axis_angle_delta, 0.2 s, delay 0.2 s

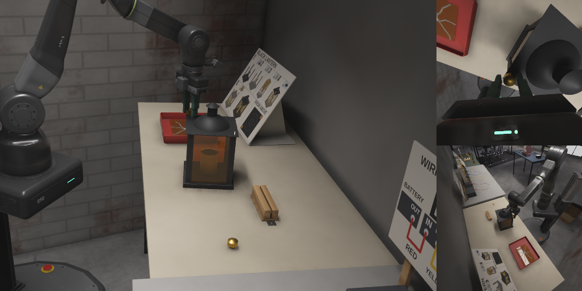R 428 330 196, 0 0 -100, 88 -47 0, 33. Base. Camera 1028 -965 738, -33 85 -42, 92 39 8

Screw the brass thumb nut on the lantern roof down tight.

position: 0.0 0.0 0.0; rotation: 0.00 -0.02 1.00 23.4
base: 0.0 0.0 0.0
